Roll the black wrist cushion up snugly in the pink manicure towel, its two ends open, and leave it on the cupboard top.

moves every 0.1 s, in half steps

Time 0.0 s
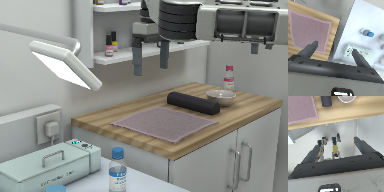C515 R594556591500600500559500581110e657512625 L507562536500600500441500419110e519520466

hold
B505500503
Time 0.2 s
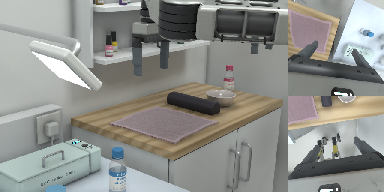C515 R594556591500600500559500581110e657512625 L506562536500600500441500419110e519520466

B518500512
B533501521
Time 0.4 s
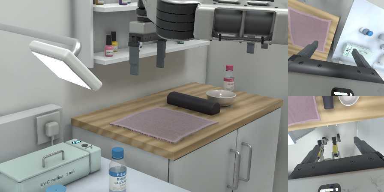C515 R588556592499600500557500582110e652512627 L502562536500600500443500418110e517520466

B543501527
B542501526
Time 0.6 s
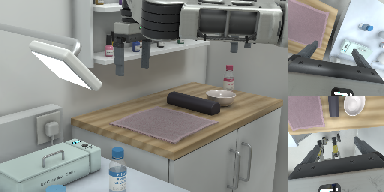C515 R575556596500600500553500585110e640512633 L492563536500600500447500415110e510520467

B532500520
B516500510
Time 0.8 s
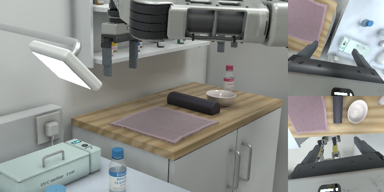C515 R567556598500600500551500586110e629512638 L485563536500600500449500414110e505520467

hold
hold
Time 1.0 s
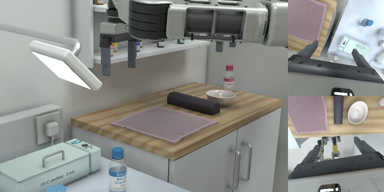C515 R568556598500600500551500586110e627512638 L486562536500600500449500414110e504520467

hold
hold
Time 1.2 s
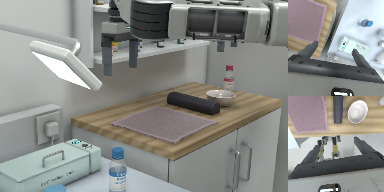C515 R568556598500600500551500586110e627512638 L486562536500600500449500414110e505520467

hold
hold
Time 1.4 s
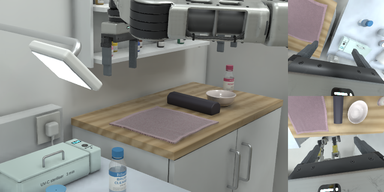C515 R568556598500600500551500586110e628512638 L486562536500600500449500414110e505520467

R493518510500502500494 L518512501501482499491
R484540523500506500485 L538524503504460496475
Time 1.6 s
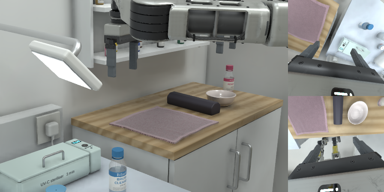C515 R567559600500600500552500585095e627512638 L489564536501600501458501409087e505520467

R475558532500510500500 L554534507504442493500
R471566536500512500490 L564540508505432491484
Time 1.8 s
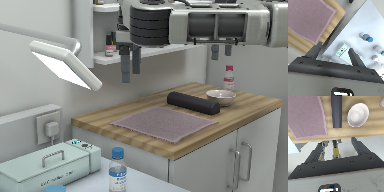C515 R564566603500600500556500583085e627515638 L495568537503600503480504402072e505523465

R471572539500512500500 L570544508508428491500
R470574541500512500491 L570544508508426491485
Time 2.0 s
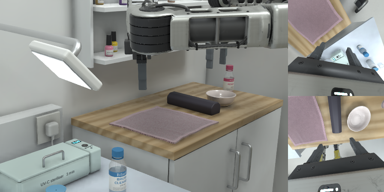C515 R561574608500600500559500580076e626518639 L503573538505600507507507401056e505526463

R470574538500512500500 L568544506507424490500
R470572538501510501500 L568544506507424490484
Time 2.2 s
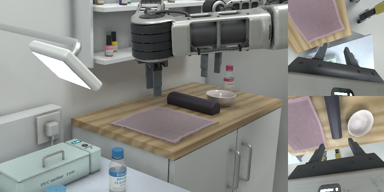C515 R557582612500600500563500578076e625522638 L511578538505599511536509407041e505529461

R470572538501510501500e481522496 L568544506507426490500
R473572535500512500500e477520495 L565542507505428491492
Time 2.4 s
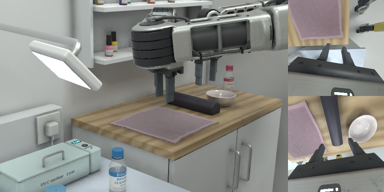C515 R554590616500600500566500575076e623524638 L518583539505599515560509421030e506532459

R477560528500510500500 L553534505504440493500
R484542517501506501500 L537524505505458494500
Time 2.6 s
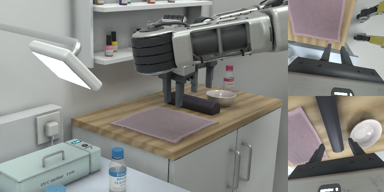C515 R552596619501600500568500573076e620527637 L523586540504598518575509435030e506535459

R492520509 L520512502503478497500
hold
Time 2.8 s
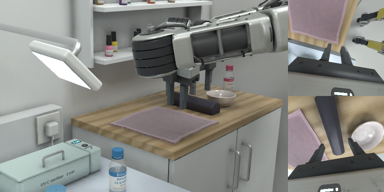C515 R551598619500600500569500573076e619528637 L525587540503598519579509439030e507537459

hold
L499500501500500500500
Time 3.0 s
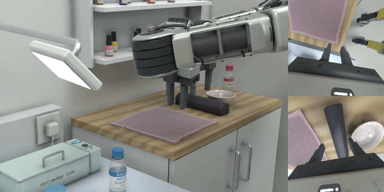C515 R551598619500600500569500573076e619528637 L525587540503598519579509439030e507537459

hold
R503500500 L500500500
R518500498
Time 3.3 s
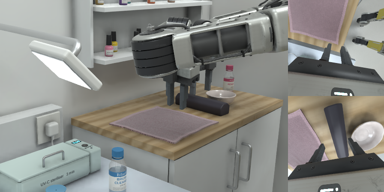C515 R551598619500600501569500573076e620528637 L525587540503598519579509440030e507537459

R534500496
R527500498
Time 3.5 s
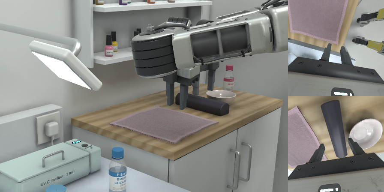C515 R555598619500600501569500573076e623528638 L525587540503598519579509439030e507537459

hold
hold
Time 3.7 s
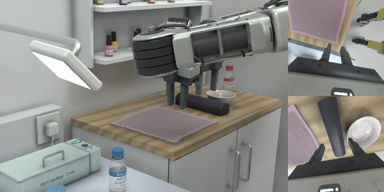C515 R556598619500600501569500573076e624528638 L525587540503598519579509439030e507537459

hold
R510500493
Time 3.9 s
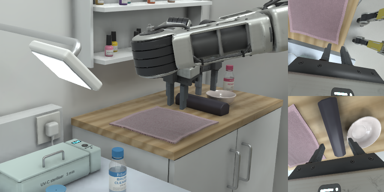C515 R556598619500600501569500573076e624528638 L525587540503598519579509439030e507537459

R519500485
R515500490
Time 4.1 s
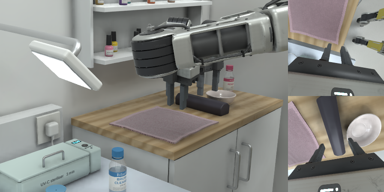C515 R558598617500600501569500573076e626528638 L525587540503598519579509439030e507537459

R506500497
hold
hold
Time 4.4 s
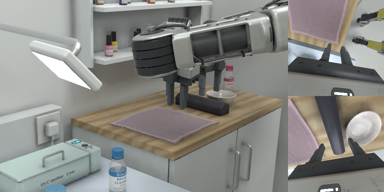C515 R559598617500600501569500573076e626528638 L525587540503598519579509439030e507537459

R490516510
R481534520
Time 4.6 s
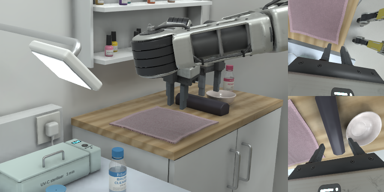C515 R558599618500600501569500573076e625528638 L525587540503598519579509439030e507537459

R478546520500502500500
R481548518
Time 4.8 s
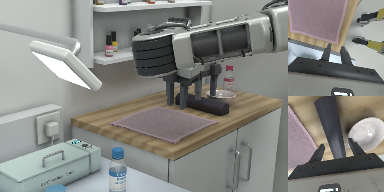C515 R555604620500600500569500572076e623530638 L525587540503598519579509439030e507537459

R490544513500500500500
R496534507
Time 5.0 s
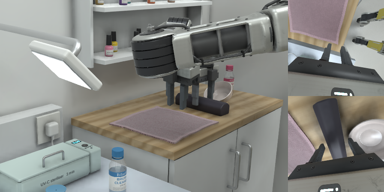C515 R554609621500600500569500572076e621532637 L525587540503598519579509439030e507537459

R499518501
hold
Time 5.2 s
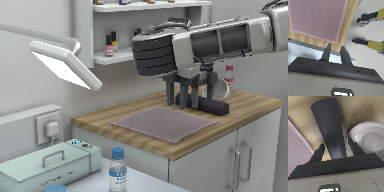C515 R554611622500600500569500572076e621533637 L525587540503598519579509439030e507537459

hold
R500500500500500500470
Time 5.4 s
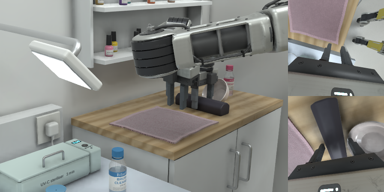C515 R554611622500600500569500572076e621533637 L525587540503598519579509439030e507537459

hold
hold
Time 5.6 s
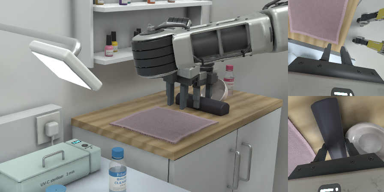C515 R554611622500600500569500572054e621533637 L525587540503598519579509439030e507537459

hold
hold
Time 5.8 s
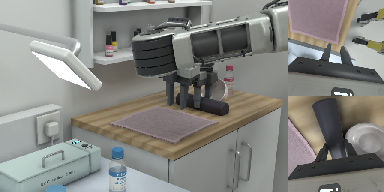C515 R554611622500600501569499572049e621533637 L525587540503598519579509439030e507537459

hold
R496480496
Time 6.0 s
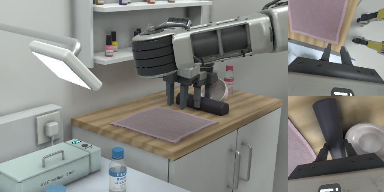C515 R554611622500600501569499572049e621533637 L525587540503598519579509439030e507537459

R490460490499502501500
R475448477499516501500
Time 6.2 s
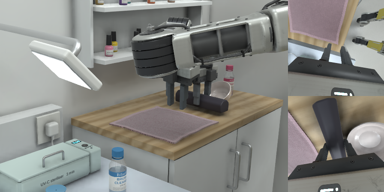C515 R553607621500600500570500572049e621532637 L525587540503598519579509439030e507537459

R464448463500534500500
R449458452500550500500
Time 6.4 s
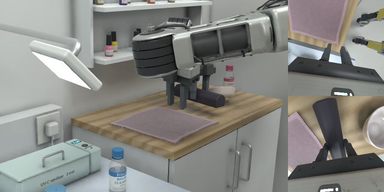C515 R549601617499600500578500563049e617530636 L525587540503598519579509439030e507537459

R446472446500560500500
R442482445500564500500e433494475
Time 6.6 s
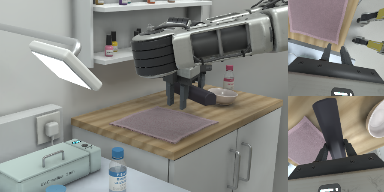C515 R543598611500600500590500544049e610530634 L525587540503598519579509439030e507537459

R440490444500564500500
R442498442500564500500
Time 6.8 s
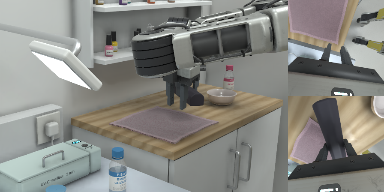C515 R536597605500600500598500521049e603529631 L525587540503598519579509439030e507537459

R442502442500566500500
R442508442500566500500
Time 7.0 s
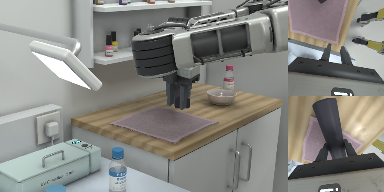C515 R530597598500600500600500496049e595530627 L525587540503598519579509439030e507537459

R442514442500564500500
R445524445500564500500
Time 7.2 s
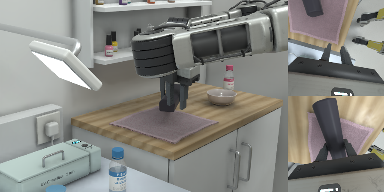C515 R523599592501600500596499472049e588532621 L525587540503598519579509439030e507537459

R449530449500562503500
R464534466500546503500
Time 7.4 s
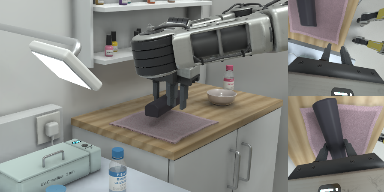C515 R518602586500600500586500450049e583535615 L525587540503598519579509439030e507537459

R480532481500526500500
R491520492500510500500
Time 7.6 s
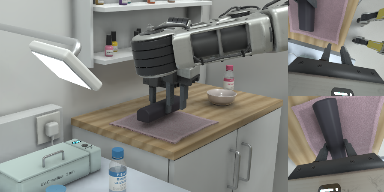C515 R515606584500600500580500440049e580537612 L525587540503598519579509439030e507537459

hold
hold
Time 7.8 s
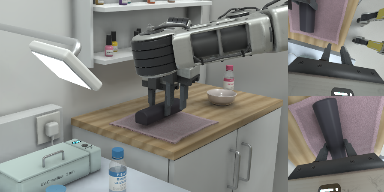C515 R515606583500600500580500440049e580537611 L525587540503598519579509439030e507537459

hold
R501508499
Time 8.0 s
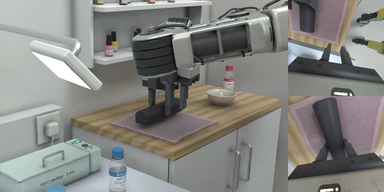C515 R515607583500600500580500440049e580537612 L525587540503598519579509439030e507537459

R500516497500502500500
R500516497
